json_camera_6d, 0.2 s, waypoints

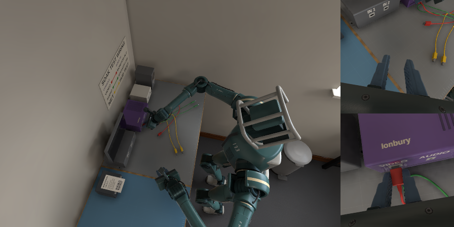R -167 75 1405, -58 34 74, 21 -81 54, 19. L -47 302 1092, -37 -17 91, 88 -38 29, 26. Base. Camera 1271, 4 -55 -84
{"right": {"position": [-0.167, 0.075, 1.405], "rotation": [-0.785, -0.469, -0.405, 0.207, -0.814, 0.543], "gripper": 0.019}, "left": {"position": [-0.047, 0.302, 1.092], "rotation": [-0.296, -0.911, -0.287, 0.881, -0.376, 0.287], "gripper": 0.026}, "base": [0.000, 0.000, 0.000]}

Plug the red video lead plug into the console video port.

{"right": {"position": [-0.177, 0.073, 1.406], "rotation": [-0.778, -0.473, -0.413, 0.206, -0.813, 0.544], "gripper": 0.000}, "left": {"position": [-0.048, 0.303, 1.092], "rotation": [-0.297, -0.911, -0.286, 0.881, -0.377, 0.287], "gripper": 0.026}, "base": [0.000, 0.000, 0.000]}
